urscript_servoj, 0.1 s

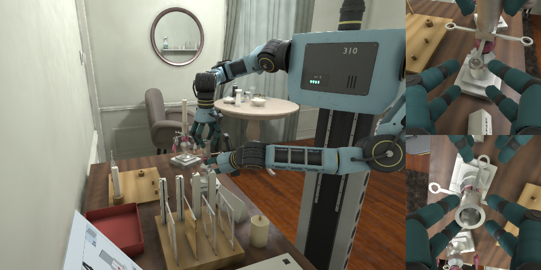R joints -36 71 24 135 69 -90 44, 312 -349 981, 0 0 -100, 99 -16 0, 30, tips 19 -23 131, 19 23 131, -19 23 131, -19 -23 131. L joints 30 -9 -61 66 -108 49 -153, 343 -275 918, -17 -85 -50, -98 20 0, 32, tips 19 24 131, 19 -24 131, -19 -24 131, -19 24 131. Torso joints 799. Base. Camera 926 262 1306, -66 -68 -32, -71 70 0
servoj([-0.6365, 1.2417, 0.4104, 2.3484, 1.2042, -1.5786, 0.7725]) # right
rq_move(186) # right
set_thumb([0.019, -0.023, 0.131]) # right
set_index([0.019, 0.023, 0.131]) # right
set_middle([-0.019, 0.023, 0.131]) # right
set_ring([-0.019, -0.023, 0.131]) # right
servoj([0.5169, -0.1581, -1.0717, 1.1494, -1.8791, 0.8597, -2.6704]) # left
rq_move(182) # left
set_thumb([0.019, 0.024, 0.131]) # left
set_index([0.019, -0.024, 0.131]) # left
set_middle([-0.019, -0.024, 0.131]) # left
set_ring([-0.019, 0.024, 0.131]) # left
set_torso([0.799])
set_base([0.000, 0.000, 0.0000])

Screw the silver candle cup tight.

servoj([-0.6981, 1.2812, 0.4552, 2.3480, 1.2287, -1.5400, 0.1137]) # right
rq_move(184) # right
set_thumb([0.019, -0.024, 0.131]) # right
servoj([0.5264, -0.1688, -1.0839, 1.1291, -1.8687, 0.8465, -2.6733]) # left
rq_move(181) # left
